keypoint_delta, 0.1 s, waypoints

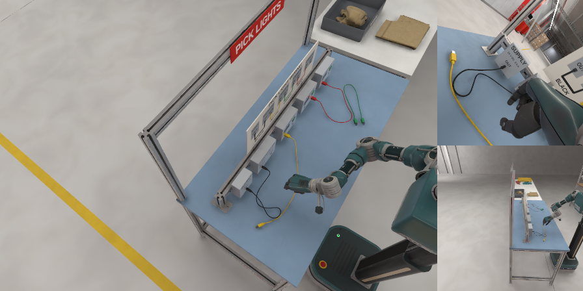R 231 1297 496, -13 97 22, -94 -20 28, 16, tips 15 25 124, 15 69 126, 7 44 74, -10 41 66, -22 39 59. Base. Camera 2252, -8 86 50, 100 9 0

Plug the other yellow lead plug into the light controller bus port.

R494506494487505470483500483t500500500i500500500m500500500r500500500l500500500 B500500500
